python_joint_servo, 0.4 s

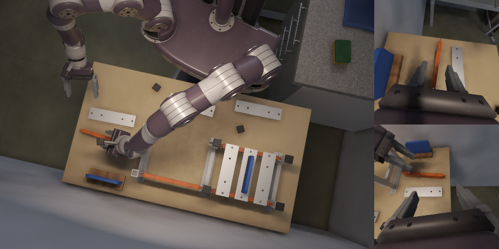R joints 51 29 31 113 98 44 9, 393 -353 167, 64 30 -70, 42 -91 0, 94. L joints -30 63 9 74 79 30 60, 505 -195 114, 11 -63 -77, -98 -18 0, 46. Torso joints 781. Base. Camera 469 140 1522, -11 -6 -99, -47 89 0
right.servo_j([0.884, 0.508, 0.547, 1.977, 1.712, 0.768, 0.152])
right.gripper.move(0.094)
left.servo_j([-0.524, 1.101, 0.159, 1.285, 1.385, 0.522, 1.047])
left.gripper.move(0.046)
torso.move(0.781)
base.move(0.000, 0.000, 0.000)

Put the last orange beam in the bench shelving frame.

right.servo_j([0.885, 0.508, 0.547, 1.978, 1.712, 0.769, 0.151])
left.servo_j([-0.568, 1.267, 0.143, 1.129, 1.410, 0.506, 1.052])
